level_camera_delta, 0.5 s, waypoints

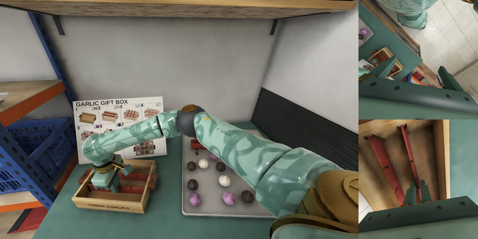R -239 492 307, 1 100 1, -7 1 -100, 13. L -260 117 -23, 0 100 0, -76 0 -65, 110. Base. Head -40 32. Camera 533, 0 53 85, 100 0 0

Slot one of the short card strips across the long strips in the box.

R509471506500500500500 L500500500 B500500500
